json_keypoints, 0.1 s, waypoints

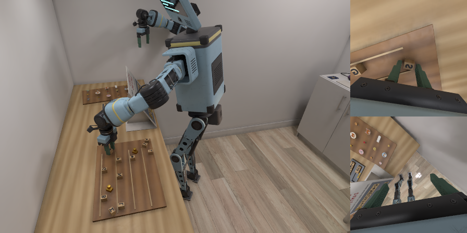R 480 -185 357, 0 0 -100, 0 -100 0, 110. L 233 627 32, -1 0 -100, 11 -99 0, 36. Base. Camera -423 1307 849, 32 -77 -56, -92 -40 2
{"right": {"points": [480.2, -184.7, 476.8, 480.2, -119.6, 356.9, 480.4, -249.6, 356.7]}, "left": {"points": [234.1, 626.9, 151.9, 236.0, 599.0, 31.9, 229.6, 654.6, 31.9]}, "base": [0.0, 0.0, 0.000]}

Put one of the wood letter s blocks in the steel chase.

{"right": {"points": [480.7, -184.6, 477.5, 480.7, -119.5, 357.6, 480.8, -249.5, 357.5]}, "left": {"points": [234.2, 626.9, 152.1, 235.2, 608.0, 32.1, 230.9, 645.8, 32.1]}, "base": [0.1, -0.1, 0.000]}
